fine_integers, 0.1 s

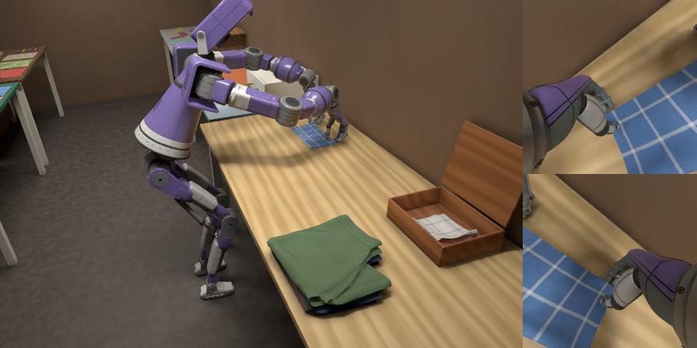R 618 -139 30, -34 -1 -94, 94 3 -34, 31, tips 15 24 124, 21 69 125, 4 70 126, -13 69 121. L 622 84 29, -35 -1 -94, -94 0 35, 30, tips 15 -24 124, 21 -69 125, 4 -69 125, -12 -70 122. Base. Camera -161 -1705 820, 23 84 -49, 95 -29 -5
61812,-13872,2958,-19999,-20731,3621,3057,1520,2401,12447,2115,6944,12545,414,6971,12561,-1274,6950,12142,62224,8422,2928,20298,-20216,-3587,2987,1527,-2445,12415,2103,-6930,12520,399,-6935,12514,-1222,-6959,12153,0,0,0

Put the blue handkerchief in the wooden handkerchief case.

61790,-13842,3263,-19966,-20883,3541,3185,1520,2207,12447,2116,7140,12546,416,7167,12563,-1276,7153,12140,62296,8415,3260,20323,-20406,-3484,3122,1525,-2252,12415,2102,-7134,12519,401,-7132,12511,-1224,-7168,12155,2,-13,0
